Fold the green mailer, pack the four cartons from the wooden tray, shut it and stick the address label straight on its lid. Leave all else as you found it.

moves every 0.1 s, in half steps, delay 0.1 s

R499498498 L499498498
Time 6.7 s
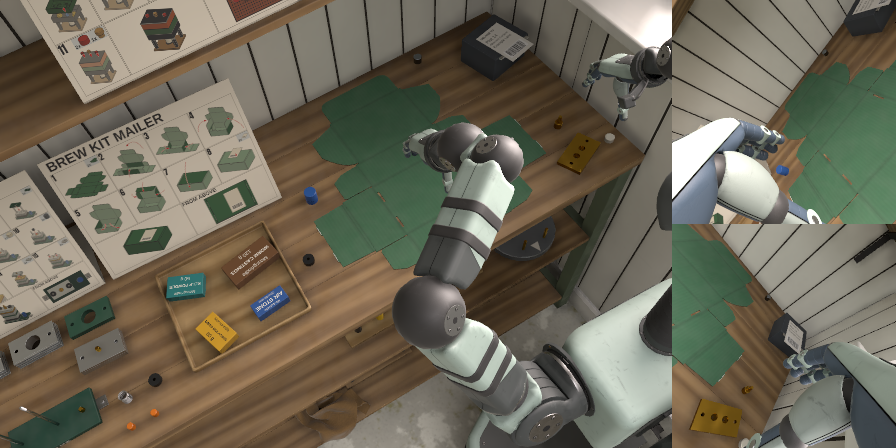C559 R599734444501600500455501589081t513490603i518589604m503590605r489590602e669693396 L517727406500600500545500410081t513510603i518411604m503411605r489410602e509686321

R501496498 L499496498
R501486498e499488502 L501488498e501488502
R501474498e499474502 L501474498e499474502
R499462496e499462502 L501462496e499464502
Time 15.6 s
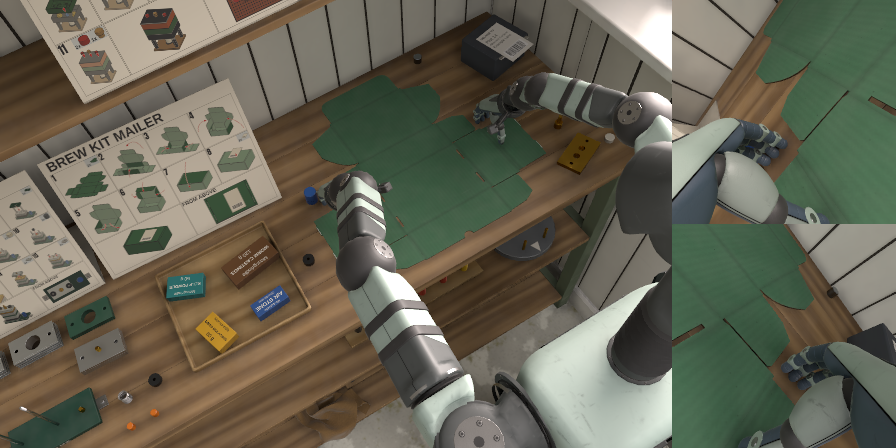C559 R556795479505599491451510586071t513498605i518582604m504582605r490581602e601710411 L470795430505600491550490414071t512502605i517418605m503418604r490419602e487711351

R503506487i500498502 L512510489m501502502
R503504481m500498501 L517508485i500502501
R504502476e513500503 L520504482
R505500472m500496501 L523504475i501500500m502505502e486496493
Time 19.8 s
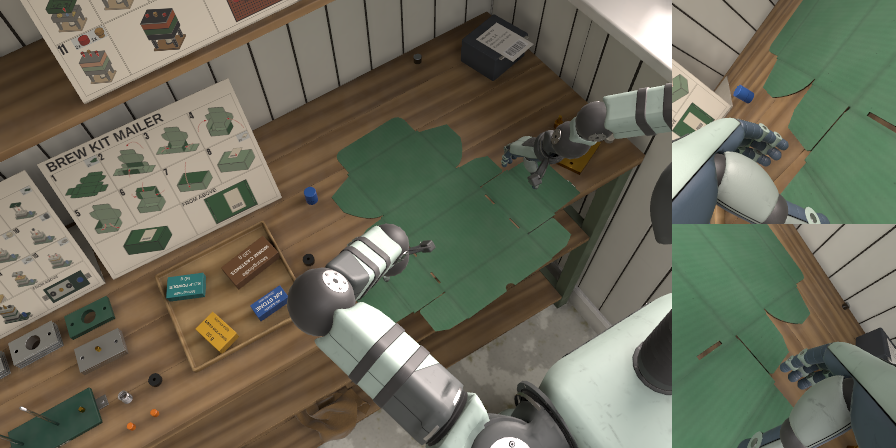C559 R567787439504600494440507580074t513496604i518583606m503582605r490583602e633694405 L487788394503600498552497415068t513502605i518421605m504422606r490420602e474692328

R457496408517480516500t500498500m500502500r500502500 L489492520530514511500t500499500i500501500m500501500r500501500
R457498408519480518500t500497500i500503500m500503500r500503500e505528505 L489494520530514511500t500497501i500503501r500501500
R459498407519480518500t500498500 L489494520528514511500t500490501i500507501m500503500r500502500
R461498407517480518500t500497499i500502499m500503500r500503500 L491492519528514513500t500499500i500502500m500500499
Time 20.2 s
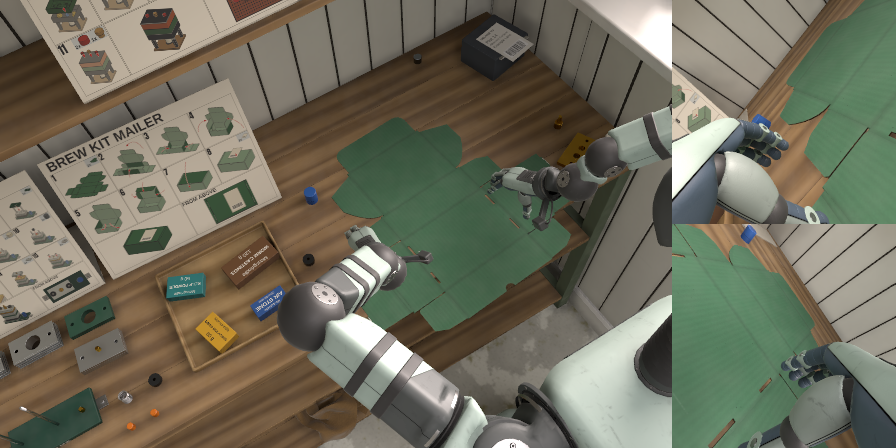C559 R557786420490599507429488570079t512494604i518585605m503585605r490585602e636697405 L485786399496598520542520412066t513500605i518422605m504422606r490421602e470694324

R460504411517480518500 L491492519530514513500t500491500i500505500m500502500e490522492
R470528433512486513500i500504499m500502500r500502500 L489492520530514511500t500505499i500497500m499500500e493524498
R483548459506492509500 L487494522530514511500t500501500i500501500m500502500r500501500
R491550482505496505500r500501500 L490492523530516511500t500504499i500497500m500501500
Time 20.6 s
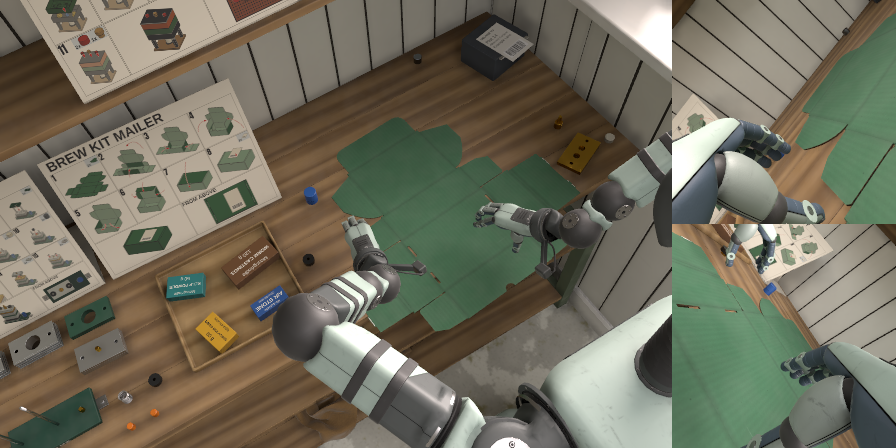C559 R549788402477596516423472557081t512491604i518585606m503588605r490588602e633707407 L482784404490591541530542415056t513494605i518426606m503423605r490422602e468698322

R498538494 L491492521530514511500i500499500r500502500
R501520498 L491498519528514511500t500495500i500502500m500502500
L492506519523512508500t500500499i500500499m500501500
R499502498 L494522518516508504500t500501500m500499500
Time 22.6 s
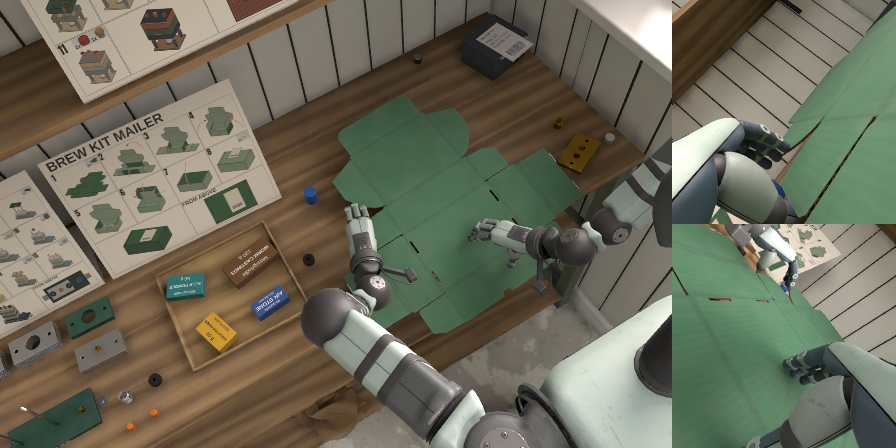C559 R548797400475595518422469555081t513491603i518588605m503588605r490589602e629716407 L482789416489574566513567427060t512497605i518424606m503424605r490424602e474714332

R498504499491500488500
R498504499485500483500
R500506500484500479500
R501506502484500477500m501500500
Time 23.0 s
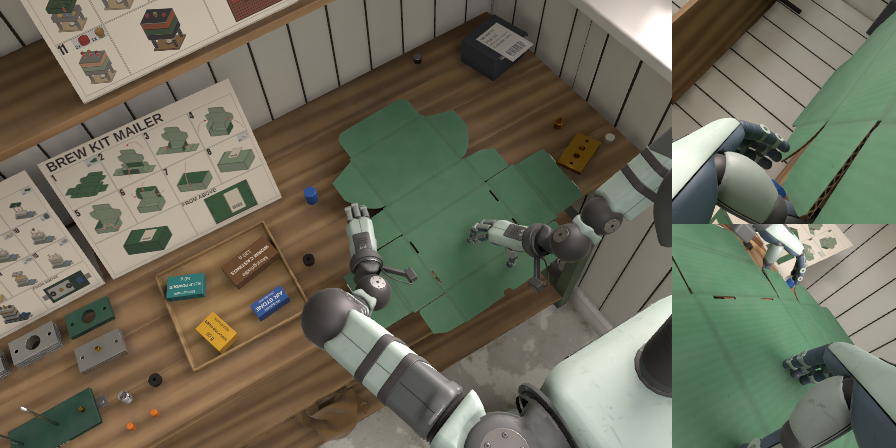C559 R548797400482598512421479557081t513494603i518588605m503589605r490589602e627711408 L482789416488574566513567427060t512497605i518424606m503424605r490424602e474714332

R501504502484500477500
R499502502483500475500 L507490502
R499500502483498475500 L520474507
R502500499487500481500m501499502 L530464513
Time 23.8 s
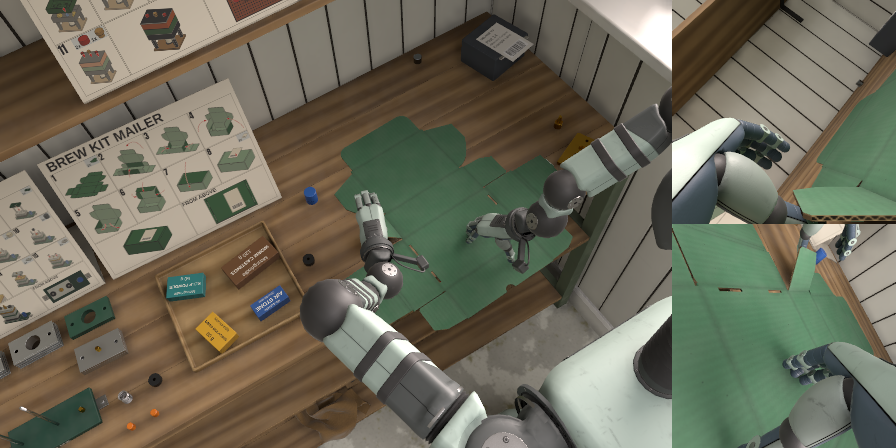C559 R547795400505600497419506559081t513492604i518588605m504589605r490589602e616700407 L489781419489574566513567427062t512499604i518424606m503424605r490424602e475708333

Rt500499500m500498501 L543490524e515504517
L543500524t502499500
L542508524t501499500
Rm499498501 L539518523
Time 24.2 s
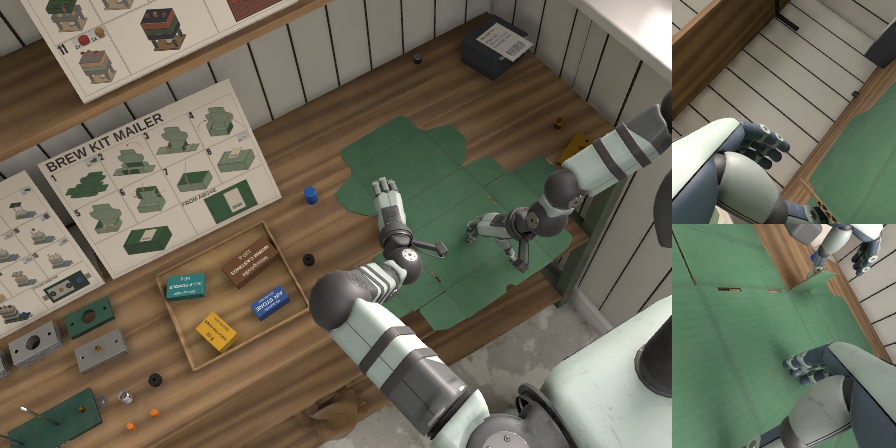C559 R547795401505600497419506559081t513490603i518588605m504589605r490589602e616701407 L498779425488574566513567427061t514498604i518424606m503424605r490424602e479708336

L534526520
L527536516t501499500
L520542513
Rm499498501 L512534507
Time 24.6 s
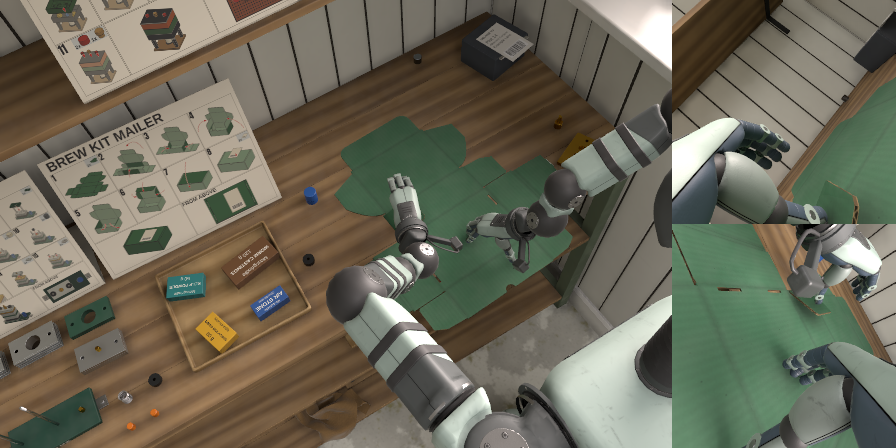C559 R547795401505600497419506559081t513490603i518588605m504589605r490589602e616701407 L506785429489574566513567427060t514497604i518424606m503424605r490424602e484715341

L506518500t501501501
L497504497t502505501
Rm499497501 L488480495t503508501
L479464489t502509500
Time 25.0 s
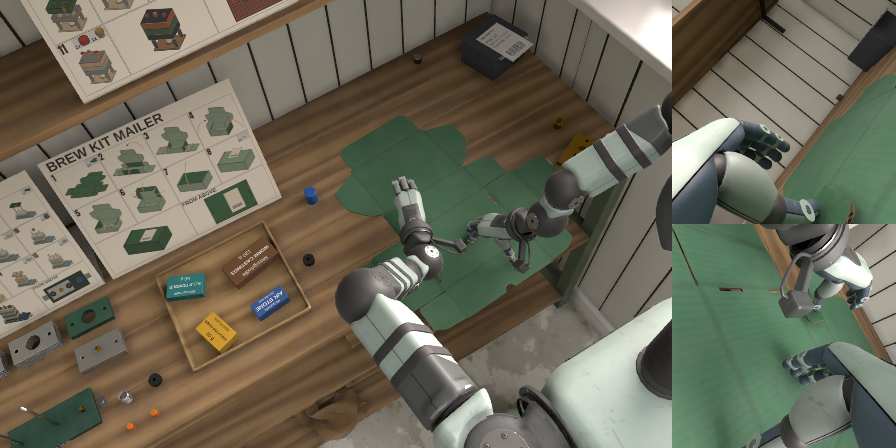C559 R547795400505600497419506559081t513490603i518588605m503589605r490589602e616701407 L507788430489574566513567427054t512490605i518424606m503424605r490424602e486717342

L472456478t501507499
L464464474e470468479
L460476473t499502500e472476478
L462486465498508501500t499497500i500501500m500501500e473478474
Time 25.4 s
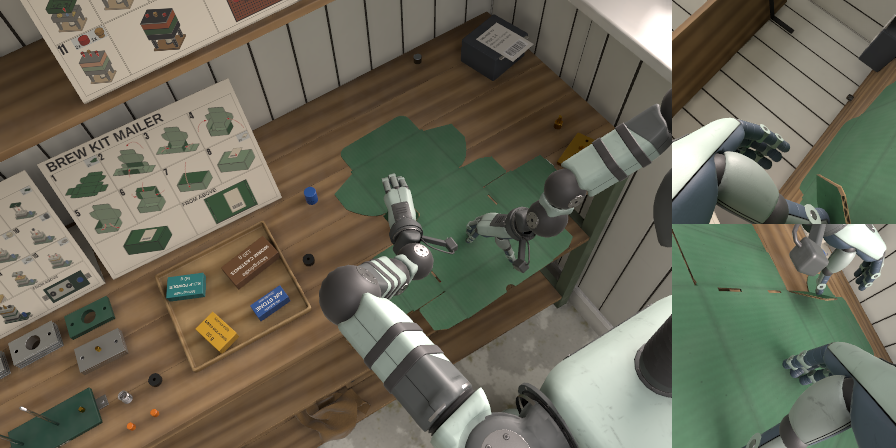C559 R547795401505600497419506558081t513490603i518588605m504589605r490589602e616701407 L501780426488574566513567427063t514500604i518424606m503424605r490424602e481709338

L470494450496520499500t499489501i500504500m500503500
Rm499498502 L483500436494528500500t499499500i500500499m500501500
L501506425492528500500t499498500i500501500m500501500
L518510419490526501500i500499500
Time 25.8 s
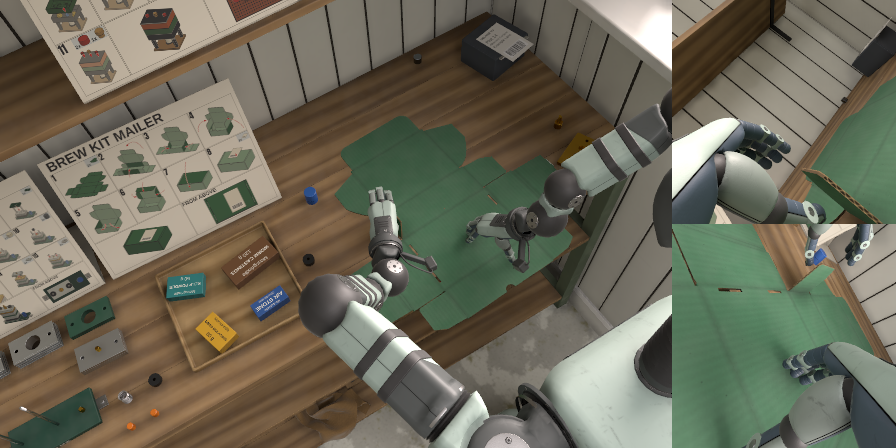C559 R547795401505600496419506558081t513490603i518588605m503589605r490589602e616701407 L495779416497576564503565424055t513494605i518427605m503426605r490424602e475704332

Rm499498501 L530512416488524501500m500499500
L533514415488522501500t500501500i500499500
L535516414486522504500t500502500m500498500
L535514414486522504500i500498500r500499500e484490477
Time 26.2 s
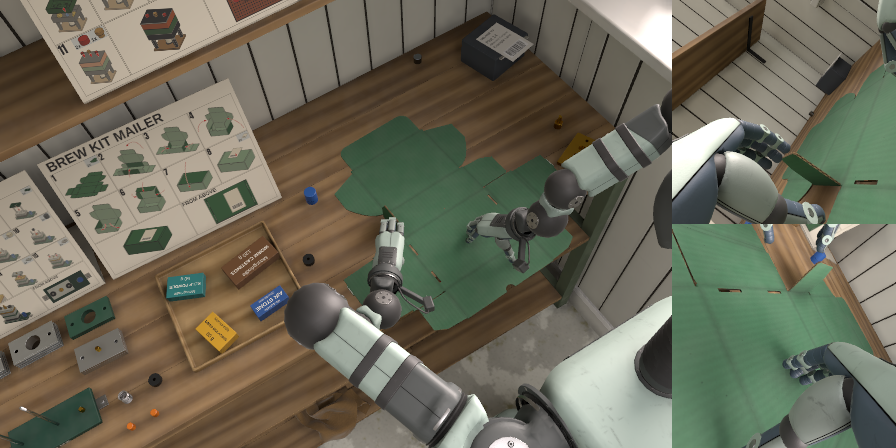C559 R547795401505600497419506558081t513490603i518588605m503589606r490589602e616701407 L500781397507582557488558419057t513495605i518425605m503425605r490424602e471700327

L537514412488520501500t500502500i500499500
L537514412488522501500i500499500m500499500
Rm499498500 L537514412486522502500
L528510435490516501500
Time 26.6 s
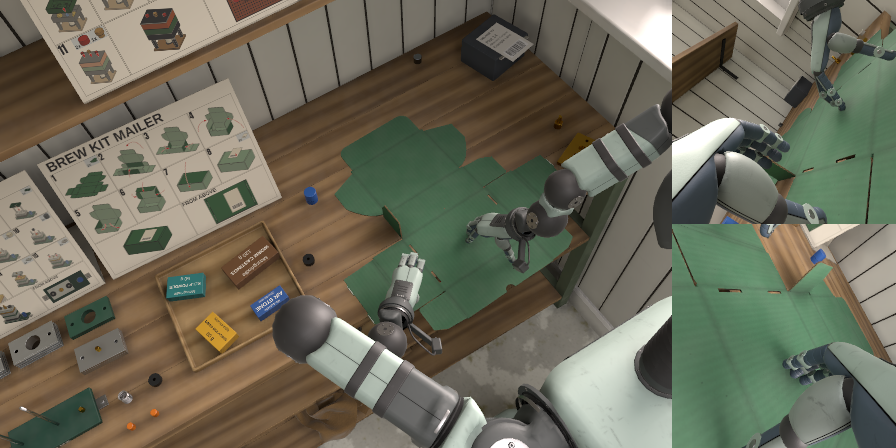C559 R547795400505600497419506558081t513490603i518588605m503588606r490589602e616701407 L508785377514587548474550417061t513497605i518424605m503424605r490423602e467699322

L513506470496508501500
L504502493
hold
Rm500498501
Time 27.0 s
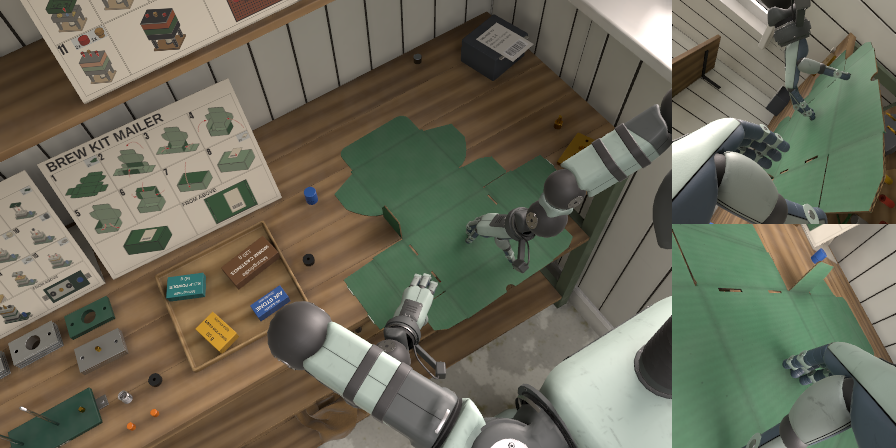C559 R547795401505600496419506558081t513490603i518588605m503589605r490589602e616701407 L512786368517589543467546417061t513498605i518424605m503424605r490423602e466699320

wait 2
L501502502
Rm499498502
L502500499
hold
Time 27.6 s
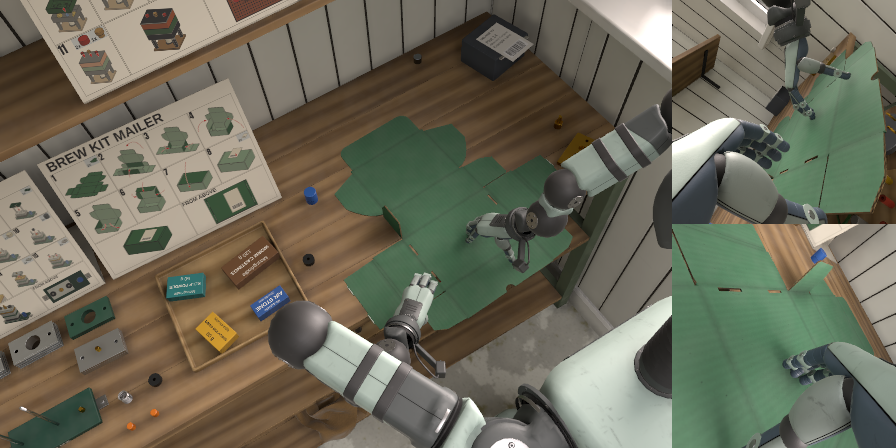C559 R547795401505600496419506559081t513490603i518588605m503589605r490589602e616701407 L512786369517589543467546417061t513498605i518424605m503424605r490423602e466699321

hold
L503524503498502501500
L503548505
L503556505500504500500
L506552507
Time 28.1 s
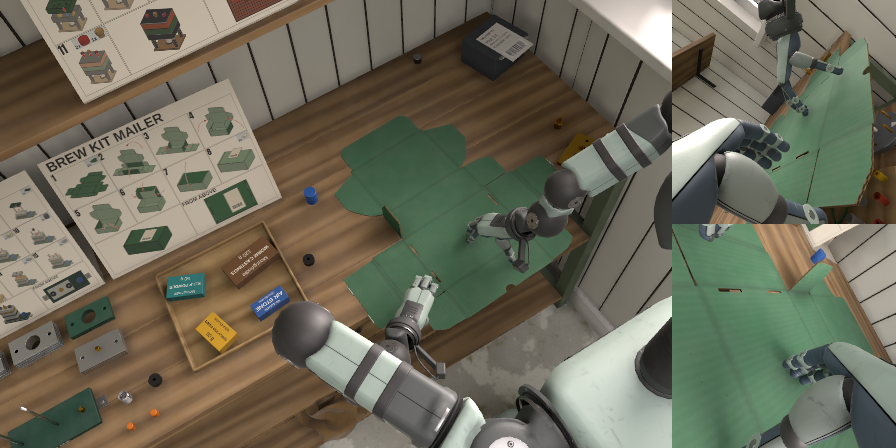C559 R547795401505600497419506559081t513490603i518588605m503589606r490589602e616701407 L512792369517589542466545417061t513498605i518424605m503424605r490423602e467703322

L516530512
L525504518
Rm500499500 L522478515
L513456509t500501500r500501500
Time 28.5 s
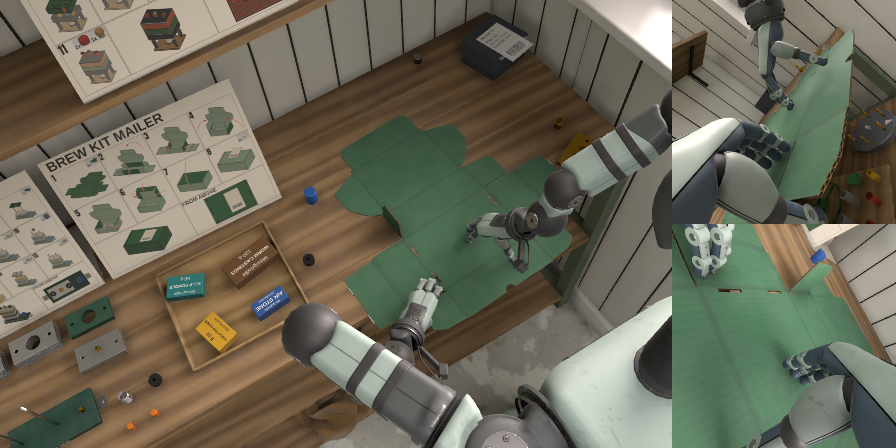C559 R547795401505600497419506559081t513490603i518588605m503588606r490589602e616701407 L515799372518589542465546418061t512498605i518424605m503424605r490423602e469711326

L512448507504502499500t501492501i500504500m500502500r500504500
L519450509505504497500t502480500i500510500m500505500r500506500
L526454512509506496500t502466496i499518499m500510499
L532460512513510495500t503465493i499518498m500510498
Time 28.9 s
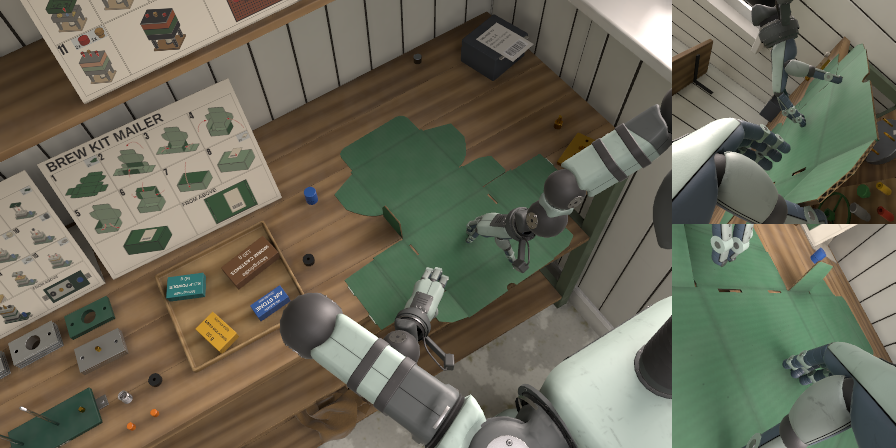C559 R547795401505600497419506559081t513490603i518588605m503589605r490589602e616701407 L518789374519588543465547419056t512495605i518428605m503425605r490427602e469702326

L535466514514512492500t500508500i500496500m500501500
L538474517514510492500t499516502i501494501m500502501r500505500
L544486517514510492500t499524502i501491501m500499501r500503500
Rm500499502 L546498517514512492500i501500500m500503500r500504500
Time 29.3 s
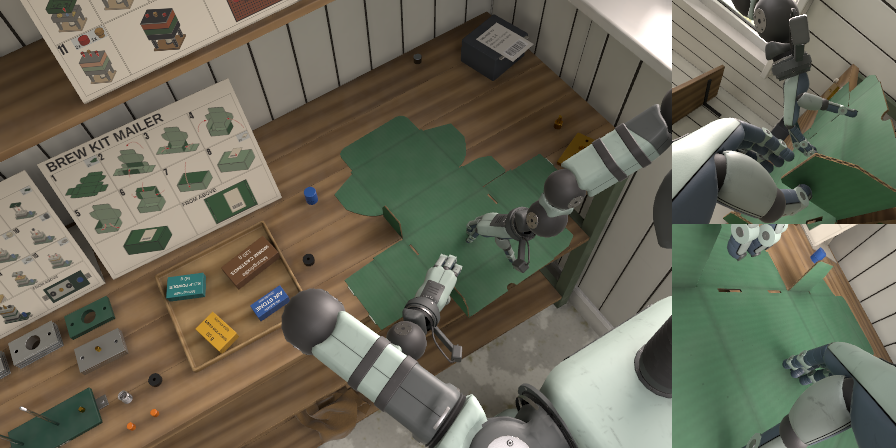C559 R547795401505600497419506559081t513490603i518588605m503589605r490589602e616701407 L526781377527582550461557428037t512483604i517435605m503432605r490430602e470702327

L543512516513510493500t501507500i500501500m500501500
L541524514509508494500t502502500m500501500
L535532514507504496500t502487500i499505500m500502500
Rm501498501 L531538515504502499500t503470495i499513497m500506498
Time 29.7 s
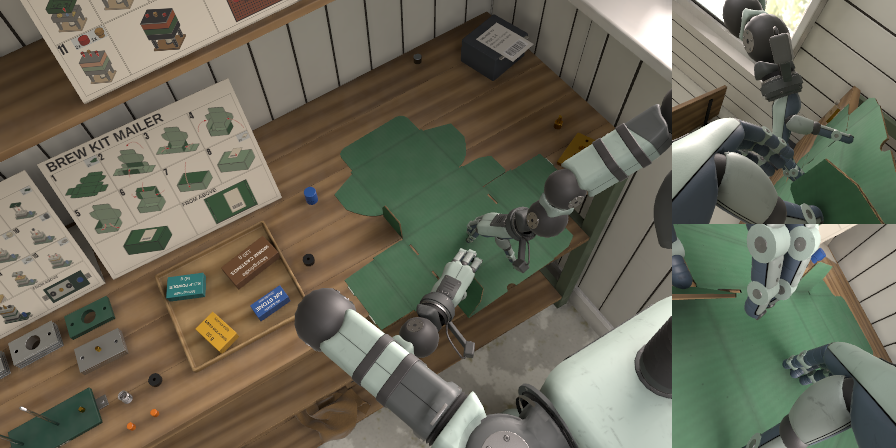C559 R547795401505600497419506559081t513490603i518588605m503589606r490589602e616701407 L535783381535576555460566436049t511495604i518434605m503434605r490434602e473712331

L521544515t505456486i499521494m500511497
L512544513t500504500i500495500m500498500
L506526507t499521504m500495502
L500504500500500500500t498533507
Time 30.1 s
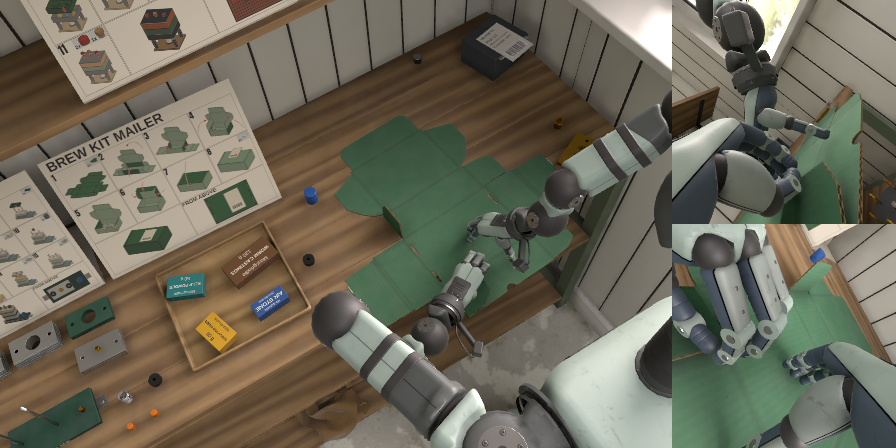C559 R547795401505600497419506559081t513490603i518588605m504589606r490589602e616701407 L540792385537574556459567438004t515462598i517449602m503441603r490434602e477722334

L491484490t498530504
L483466484t498528502i500501500m500501500r500502500
Rm500498500 L475458484498498501500t498525500i500499501m500499500r500499500
L468456481496498501500i500499500r500499500
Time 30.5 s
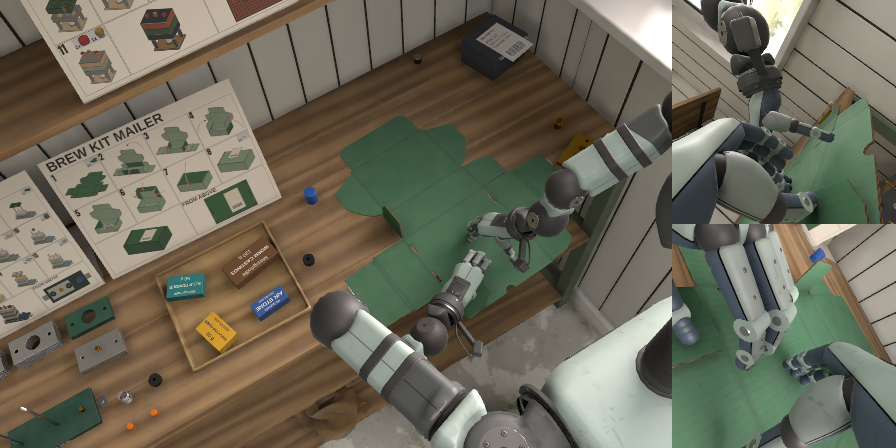C559 R547795401505600497419506559081t513490603i518588605m504589605r490589602e616701407 L539788383537574556459567438042t513490605i517435605m503435605r490434602e476718333

L462462481493494504500t499510498i500496500m500496500r500496500
R507506494495500495500m500498501 L459468484489492507500t500499500
R517486495495508495500 L462460496481496513500t500489501
R528466497493518496500t500501500i500499500r500499500 L466452511474502517500t501493502r500498500
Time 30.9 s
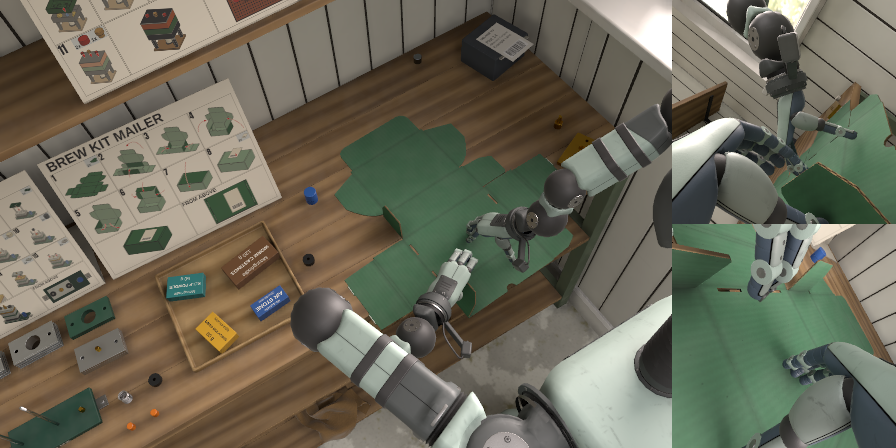C559 R547795401506600496420507559081t513490603i518588605m504590605r490589602e616701407 L531780380532578553460562433060t512505603i517432605m503432605r490432602e471706329

R535466501493528496500t500505501i499497501 L480466532470502518500t501480501i500508499m500504499
R540478504493532496500t500514503i499492502m500496500r500498500 L493488552468502519500t501499500i500496500m500496500r500497500
R540486504491534496500t500500501i500501499m500500499 L501506566468502521500t500500499
R542488503491536496500i500502499m500500499 L505518573468502521500i500494500m500495500
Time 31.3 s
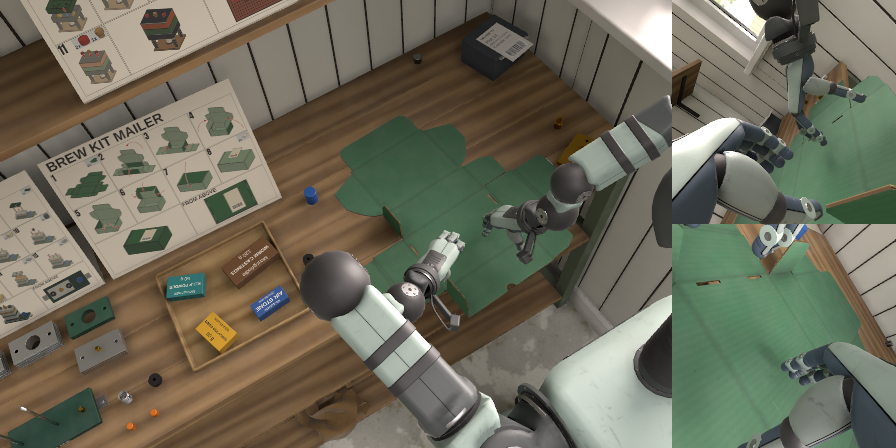C559 R555789401507599490432513573077t513495605i517584606m504586606r490588602e618695406 L525775386521592534452540422043t513489605i517435605m503433605r490430602e482680331

R542490503491534496500t500494499r500499500 L509534566470500518500i500498500r500499500
R542490501490534494500t500498500i500501500m500499500r500499500e514492498 L512550553470498518500i500498500m500499500r500498500
R542488503492534494500r500499500 L514566538474498517500m500498500
R540488502493534496500t500501500i500499500r500499500 L511572526479500514500
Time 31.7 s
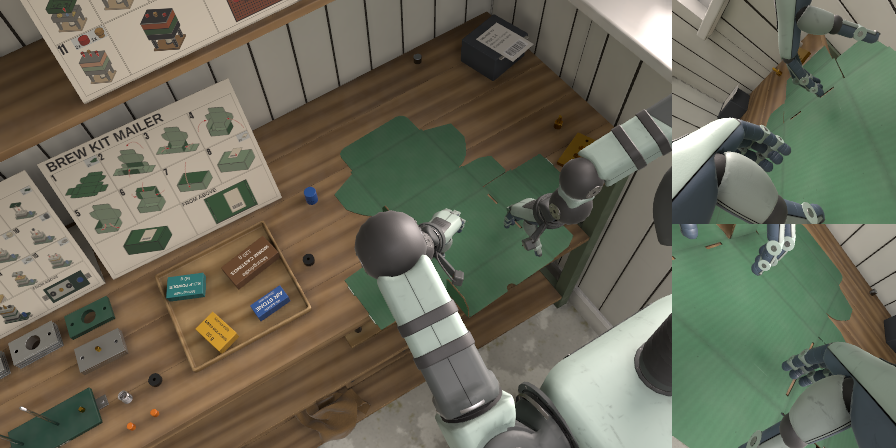C559 R564787402506598480455520587080t513493604i517585605m504586605r490586602e621692406 L526783400507599510447512416054t513495604i517428605m503428605r490427602e500678342

R540488502493534496500t500501500r500499500 L507560513490500509500m500499500
R540488502491534496500t500501500i500499500m500499500r500499500 L501542502
R541488500491534496500t500501500r500498500 L499520496500500500500
R542490503492534494500t500501500i500499500m500498500 Li500498500
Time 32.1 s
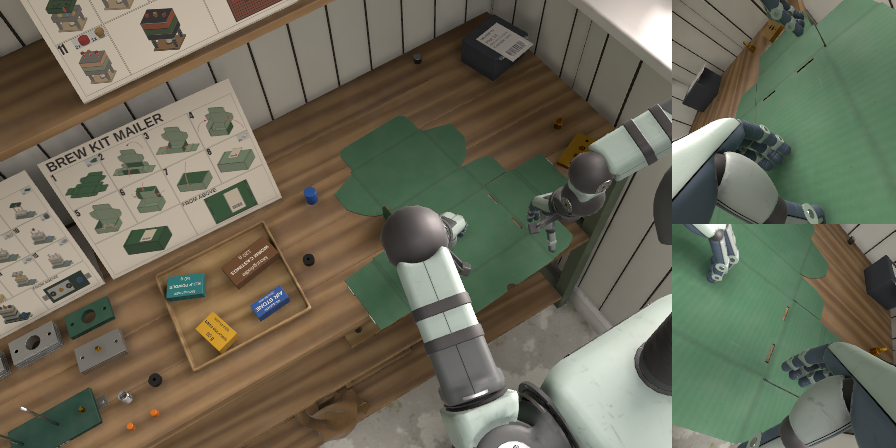C559 R573784403503596473480527594078t513494604i517584605m504585605r490585602e625689405 L528795404500600501447501415056t513496604i518428605m503427605r490426602e506687348

R541496508490534494500
R542502510491534498500 L497516495
R548512508492534500500e543518497
R547516506492530500500 Li500498501
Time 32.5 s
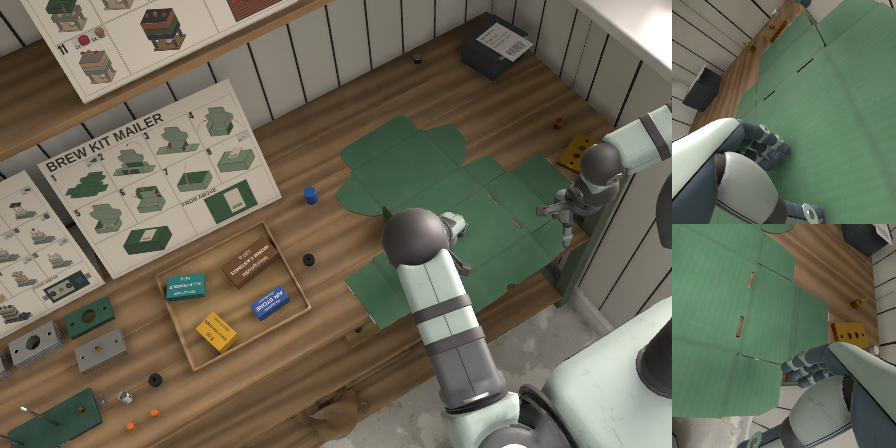C559 R583783404497594467506533594075t513495604i517583605m504583605r490584602e631688404 L528795404500600500447501415056t513496604i518428605m503427605r490426602e506688348

R528512505494518500500
R507504502 Lt500498501i500497500m500499501
hold
Li500496500
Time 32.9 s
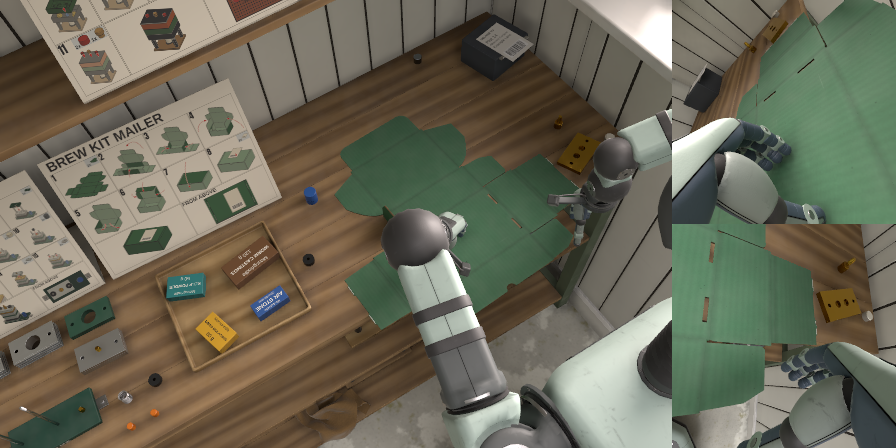C559 R589785405492593463519538591075t513495604i517583605m504583605r490584602e638691403 L528795404501600501447501415056t513496604i518428606m503426605r490426602e505688348

hold
Lt499497500i500501500
R498498501 Lt500492500i500504500m500502500
R497500503 Lt500481499i500510500m500505500
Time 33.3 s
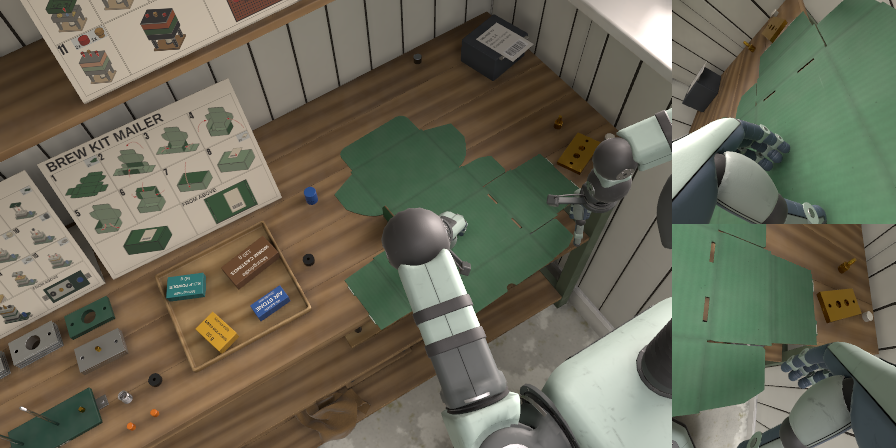C559 R589785405492593463519538591075t513495604i517583605m504583605r490584602e638691403 L528795404500600500447500415058t513496605i518425605m504426605r490426602e506688348

Lt501470496i500517499m500509499
Lt501473496i500515499m500508499
Lt501482498i500510500m500502500
Lt500499500i500501500m500497501
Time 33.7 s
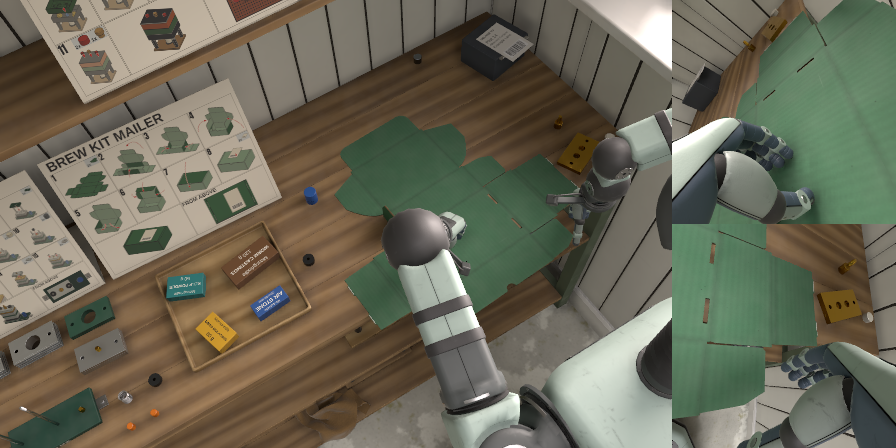C559 R589786405492593463519538591075t513495604i517583605m504583605r490584602e637691403 L528795404500600501447501415028t513475603i518435605m504434604r490426602e506688348

R499512498 Lt499516502i500496501m500499501r500506500
R499534498 Lt499519502i500491501m500496501r500502500
R498530499 Lt499524501i500486500m500493500r500499500
R499512498 Lt499524500i500485500m500492500
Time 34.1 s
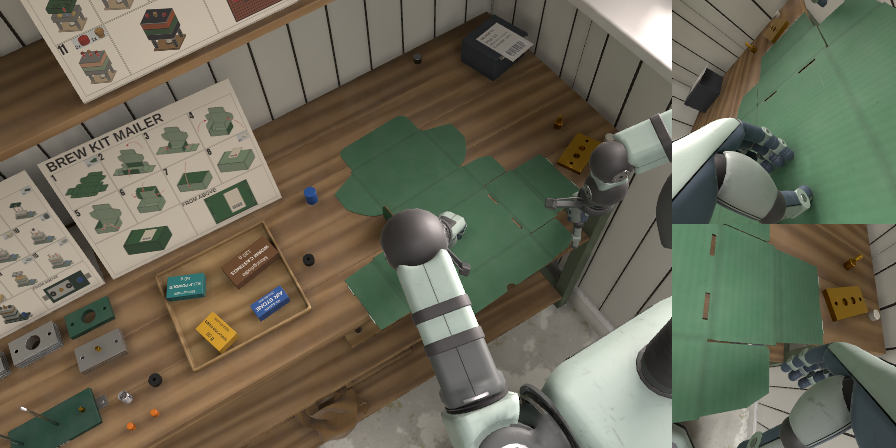C559 R589790405492593463519538591075t513495604i517583605m504583605r490584602e636693404 L528795404501600501447502415034t513480603i518435605m504431605r490429602e505688348

Lt499525499i500486499m500493500
Lt499525499i500496500m500495500
Lt499523499i500503501
L498498499500500500500t499517499i500505501
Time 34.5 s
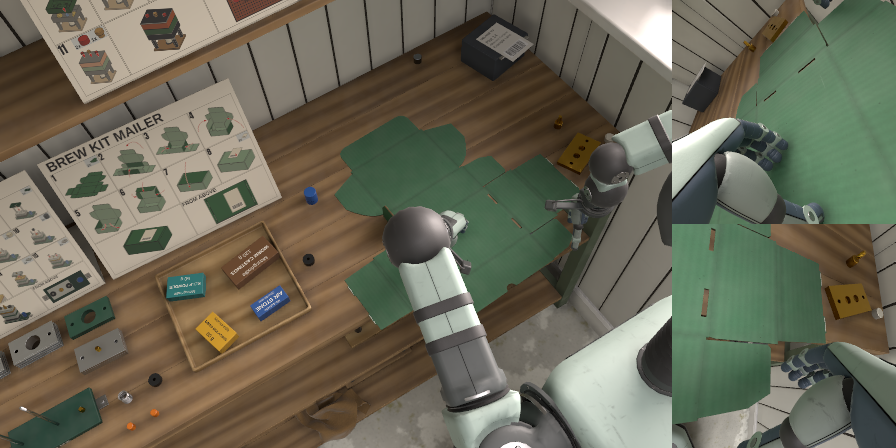C559 R589791405492593463519538591075t513495604i517583605m504583605r490584602e636694405 L528795404500600500447500415063t513498604i518421605m503425604r490426602e506688348

Lt500504499i500506500m500499501
Lt500490501i500506500m500501501
Lt500487502i500502500m500503501
Lt500489501i500501500m500503500
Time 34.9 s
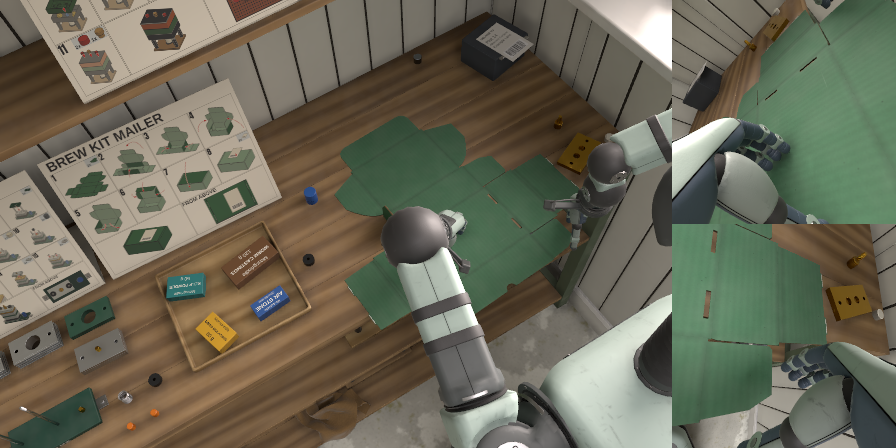C559 R589791406492593463519538591075t513495604i517583605m504583605r490584602e636694404 L528795405500600500447500415066t512503604i518427605m504423605r490426602e506687348

Lm500503500
R499508496 L498502492t500501500i500496500m500499500r500496500
R500536494 L498508486
R496552493 L497512482m500498500
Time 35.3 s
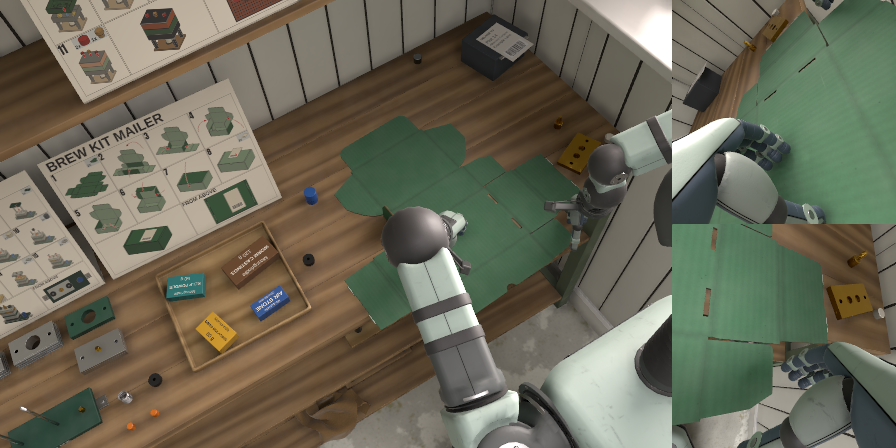C559 R589793405492593463519538591075t513495604i517583605m504583605r490584602e636694405 L528795404500600501447501415059t512496604i518425605m503424605r490424602e506687348

R485534490 L498514484m500498500
R476502488 Lt502505500
R479472491 Lt503506500
R486456495
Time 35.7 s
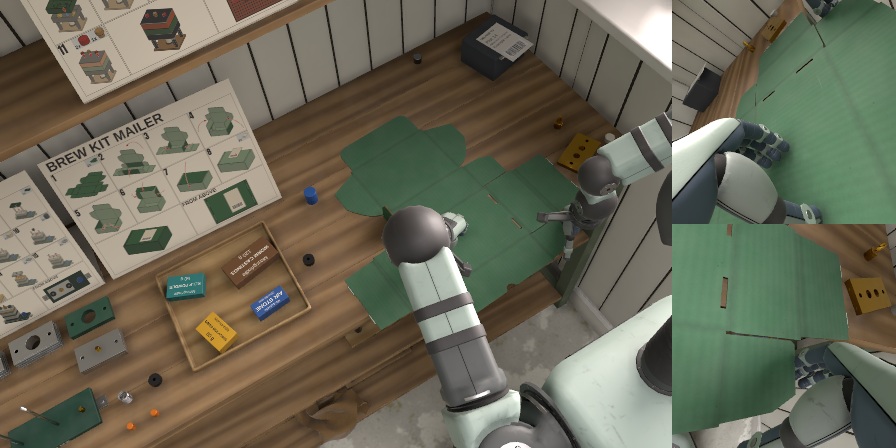C559 R586798403493593463519538591076t513495604i517584605m504583605r490584602e630698406 L528795403500600501447500415059t510495604i518423605m503423605r490423602e506687348

R486452493 Lt504507500m500499501
R480454489i502499500 Lt505508500
R475456484 Lt505509500
R470460481i502499501e481478497
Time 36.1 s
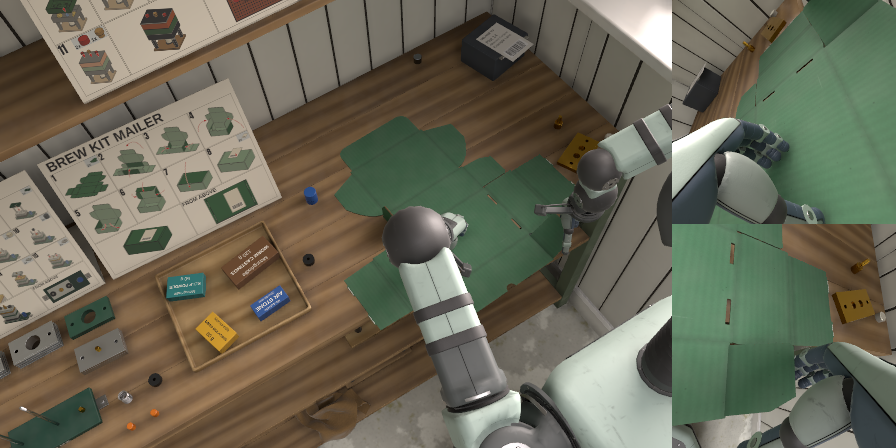C559 R583788402492593463519537591075t513495604i517584605m504583605r490584602e629692405 L528795403500600501447500415062t511497605i518423605m503423605r490423602e506687348

R465466478i502499501e470484497 Lt504506499
R462474475e460480496 Lt501499500i500502500m500501500
R460480473e450474492 Lt500485500i500508500m500505500
R459488471i501498500e444476490 Lt501472499i500515500m500508500
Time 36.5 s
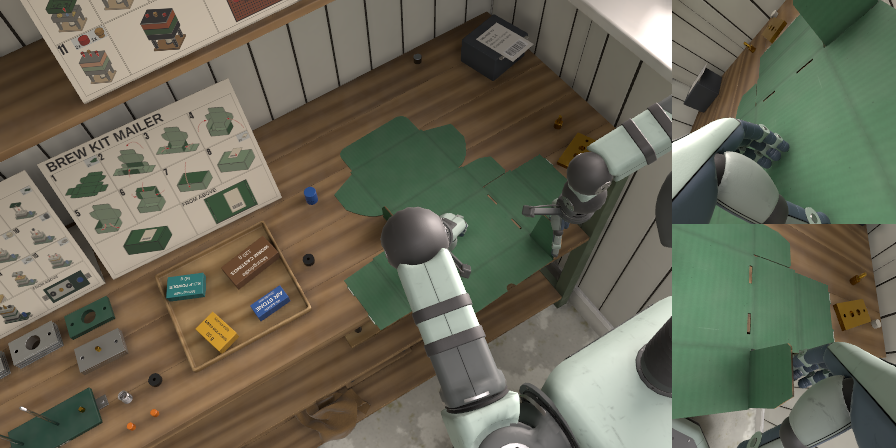C559 R576781397492593464519537591075t513495604i518583606m504583605r490584602e623687404 L528795403500600501447501415066t513501604i518424605m503422605r490423602e506687348

R461498471i500498500e446486491 Lt501471499
R461506471 Lt501478499i500508500m500505500
R466516472 Lt501490499i499500500m500499500
R469526475 Lt500497499i500496500m500497500
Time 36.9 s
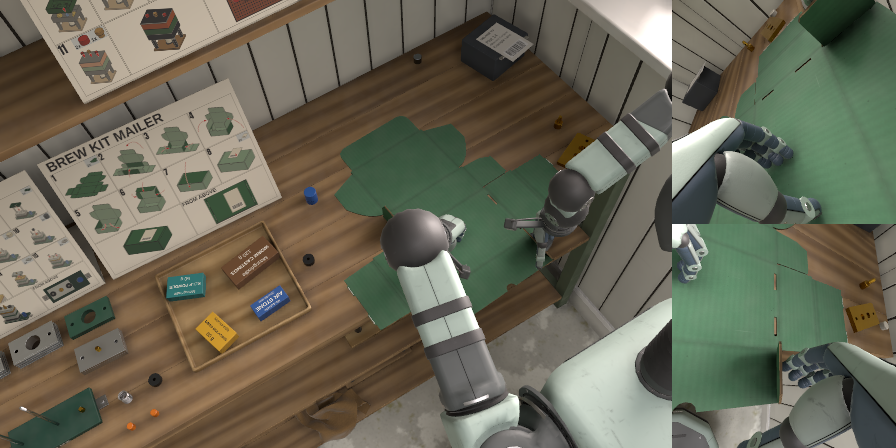C559 R567781391492593464519537591075t513495604i518583605m504583605r490584602e610683402 L528795402500600500447500415045t513489605i518433606m503430605r490423602e506687348

R474534480 Lt500501500i500494500m500496500
R478538485i499499500 Lt500503500i500492500m500496500
R481542491 Lt500503500
R485540498 Lt500504500i500493500
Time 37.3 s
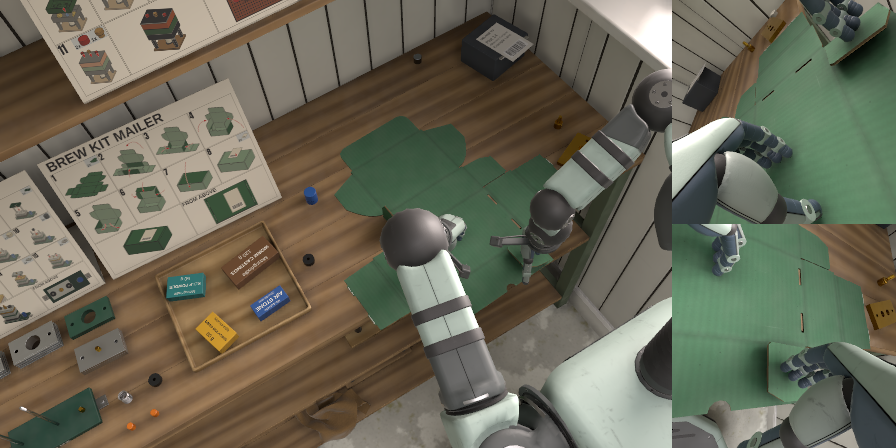C559 R562789387492593464519537591075t513495604i518582605m504583605r490584602e600688402 L528795402500600500447500415051t513491605i517431605m503425605r490423602e506687348

R492522500 Lt500504500
R499504498500498500500 L499514496i500494500
R510482497508492500500i502502500 Lt500504500m500499500
R520464499514486498500i503502500 Lt500504500i500495500
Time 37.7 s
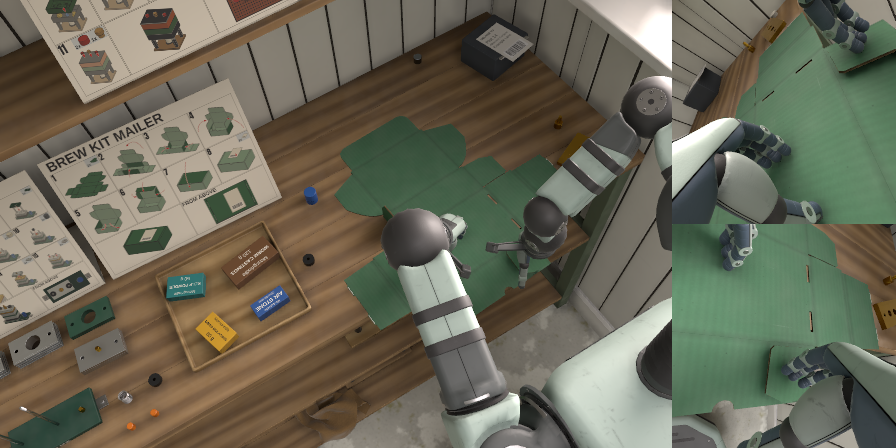C559 R561792387493594466519535592074t513495604i516581605m504583605r490584602e597691401 L528795403500600501447501415054t512493604i517427605m503425605r490423602e506687348

R528460505518482497500i502503500e500456485 Lt500504500
R535458516522482496500i502502500e504448482
R541450531524478498500e523446484
R542446543527474499500t500501500i500499500r500499500e540446485 L500508492500496500500
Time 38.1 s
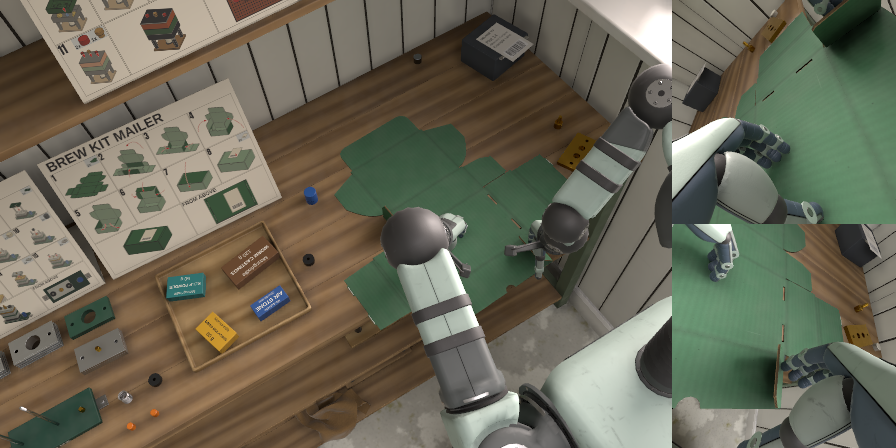C559 R568783390498598480506520598076t513495604i519584605m504583605r490584602e597682398 L528795403500600500447500415056t513493604i517426605m503424605r490423602e506687348

R531458554525474502500i499499500e548464494 L504494491504490499500t500505500i500498500m500499500
R511474559524472504500t500501500i499498500m500499500r500499500e554490509 L509484487508484498500t501504500i500499500m500500501r500501500
R496486565524472506500i499499500 L513482488512476497500t500505500i500497500m500497500r500498500
R491494569523472508500t500501500i500498500m500498500r500498500 L517490485514470498500t500502500i500499500m500499500r500499500
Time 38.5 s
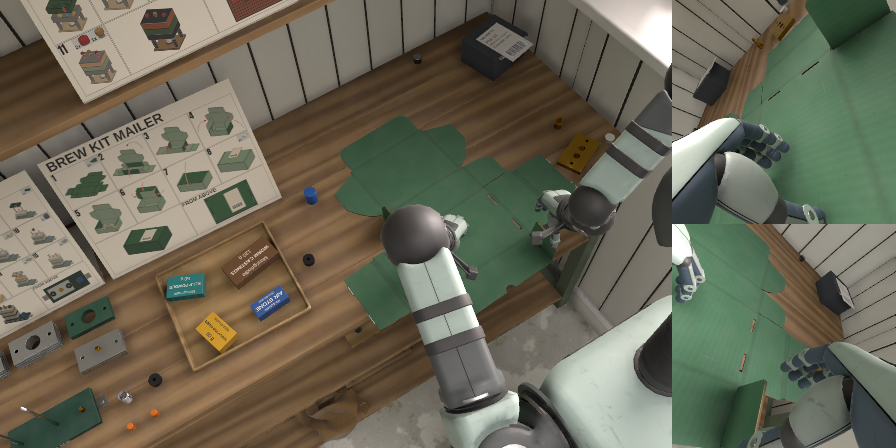C559 R573775404498600498485502599073t513496605i518582605m504583605r490583602e607674397 L529793401501600504455504411061t513497604i517424605m503423605r490423602e506684347

R489498569523470508500t500506501i500497501 L517494485514468498500t500505500i500495500m500496500r500496500
R487498570523470508500t499500500i500500499m500499500r500499500 L519496485514468498500t500502500i500498500m500499500r500499500
R488498571523470508500t500504500i500498500m500499500r500499500 L518498483514468498500t500505500i500496500m500496500r500496500e501508504
R488498571523472510500t500513501i500493501m500496501r500498500 L518498483512468497500t500502500i500499500m500498500r500498500e493516504
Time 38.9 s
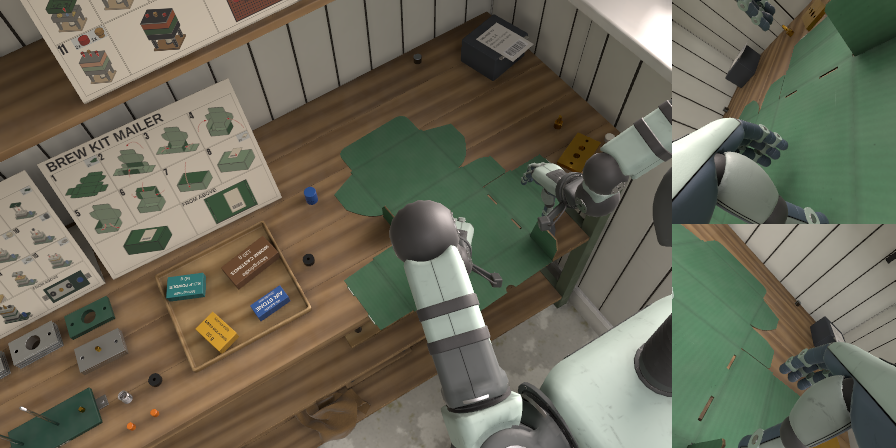C559 R569775420491599513463484592069t513499605i518580605m504581605r490581602e625680402 L533792399500599514478514403069t512501604i517420605m503420605r490420602e509682347

R486496572525472510500t500500499i500499500m500498500 L516498483512468497500t500504500i500496500m500495500r500495500e506520509
R485498570525470510500t500503500i500497500m500498500r500498500 L516498483514468498500t500501500i500498500m500498500r500498500e512528513
R483502569524470512500t500494499i500503499r500499500 L518500483514468498500t500504500i500496500m500495500r500495500e502546516
R480506565521472515500t500498500i500501500m500499500r500498500 L514502484512468499500t500502500i500499500m500498500r500498500e494566518
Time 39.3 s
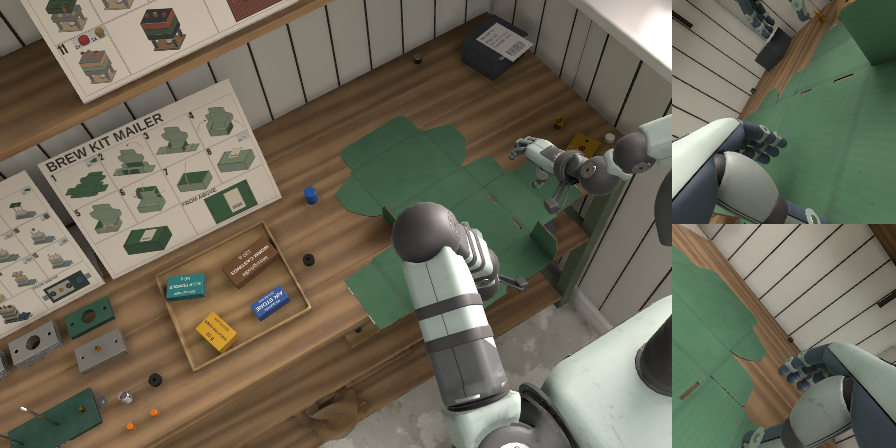C559 R567775436480594527447466578061t513504605i518577606m504578605r490579602e645691401 L537792396497597524503524403076t512505604i517416605m503416605r490416602e510686349

R477512562520472520500i500501500 L510508485512472499500t500504499i500496499m500496500r500495500
R474518559520472522500r500498500 L510514489510478499500r500497500
R475520556520472522500t500509500i500495500m500497500 L507520494506488500500e508554508
R475520554520472522500t500501500i500499500m500498500r500499500 L501524496t501502500e499536502
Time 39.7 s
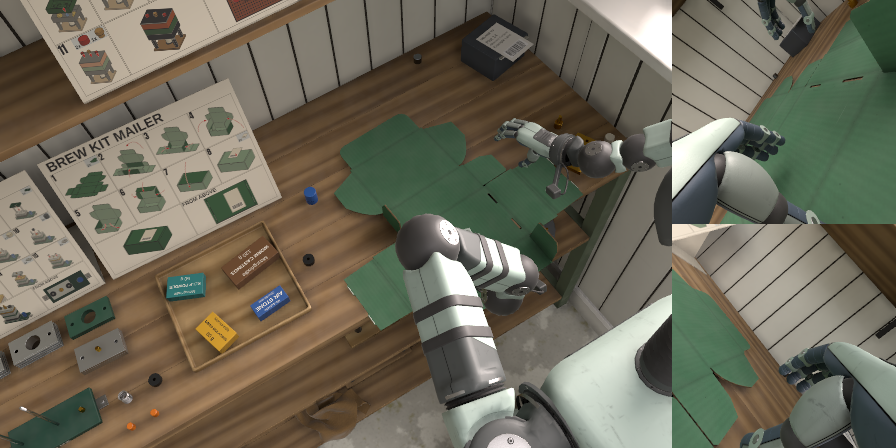C559 R561778451462586535439448560064t513502605i518578606m504578605r490577602e645701403 L540794394494595530521531407081t511508604i517412605m503412605r490411602e510700352

R474524550520472520500t500503500i500498500r500499500 Lt502502500e497518503
R476530543517476516500t500497500
R481540530509488510500
R481542513
